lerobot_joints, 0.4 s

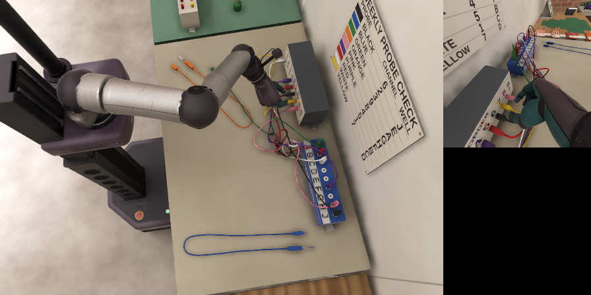R joints 23 79 56 90 59 -74 1, 667 39 96, 59 16 -79, 6 -99 -15, 12, tips 15 27 125, 15 65 125, 7 43 74, -10 41 65, -21 39 58. Torso joints 839. Base. Camera 422 -491 1168, 0 33 -94, 99 -14 -5
{"j1.pos": 23.2, "j2.pos": 78.9, "j3.pos": 56.2, "j4.pos": 90.1, "j5.pos": 58.6, "j6.pos": -74.0, "j7.pos": 0.6, "grip.pos": 13, "thumb_x.pos": 15.2, "thumb_y.pos": 27.1, "thumb_z.pos": 124.9, "index_x.pos": 15.0, "index_y.pos": 64.9, "index_z.pos": 125.1, "middle_x.pos": 6.7, "middle_y.pos": 43.4, "middle_z.pos": 73.8, "ring_x.pos": -10.1, "ring_y.pos": 40.6, "ring_z.pos": 64.8, "little_x.pos": -21.3, "little_y.pos": 39.0, "little_z.pos": 57.8, "t1.pos": 838.8, "forward.pos": 0.0, "left.pos": 0.0, "turn_left.pos": 0.0}

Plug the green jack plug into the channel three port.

{"j1.pos": 32.2, "j2.pos": 69.4, "j3.pos": 57.1, "j4.pos": 110.2, "j5.pos": 47.1, "j6.pos": -61.7, "j7.pos": -6.9, "grip.pos": 10, "thumb_x.pos": 15.1, "thumb_y.pos": 28.8, "thumb_z.pos": 124.3, "index_x.pos": 14.7, "index_y.pos": 64.4, "index_z.pos": 125.0, "middle_x.pos": 6.6, "middle_y.pos": 43.6, "middle_z.pos": 74.2, "ring_x.pos": -10.1, "ring_y.pos": 40.5, "ring_z.pos": 66.1, "little_x.pos": -21.5, "little_y.pos": 39.0, "little_z.pos": 59.5, "t1.pos": 839.4, "forward.pos": 0.2, "left.pos": 0.0, "turn_left.pos": 0.0}
